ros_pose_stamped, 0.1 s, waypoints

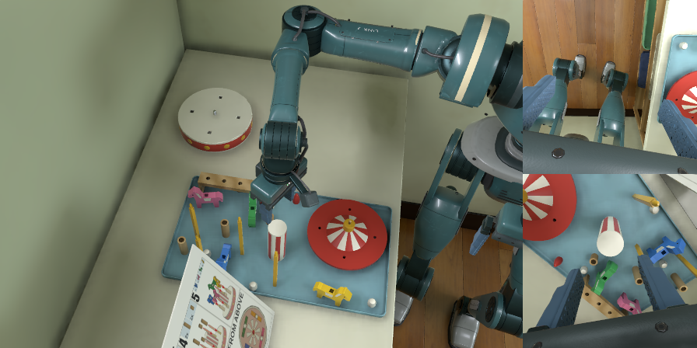R 369 -468 992, -1 -1 -100, 96 -29 0, 58. L 349 -47 1060, 0 0 -100, 0 -100 0, 110. Base. Camera 877 -272 1870, -53 -24 -82, -40 91 -1
right_pose: {position: {x: 0.3686, y: -0.4680, z: 0.9918}, orientation: {x: 0.802, y: 0.598, z: -0.006, w: 0.002}}
right_gripper: {position: 0.0584}
left_pose: {position: {x: 0.3493, y: -0.0467, z: 1.0605}, orientation: {x: -1.000, y: 0.000, z: 0.000, w: 0.000}}
left_gripper: {position: 0.1100}
base: {forward: 0.0000, left: 0.0000, turn_left: 0.000}

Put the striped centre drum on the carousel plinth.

right_pose: {position: {x: 0.3691, y: -0.4667, z: 0.9667}, orientation: {x: 0.799, y: 0.601, z: -0.004, w: -0.001}}
base: {forward: -0.0001, left: -0.0003, turn_left: 0.001}
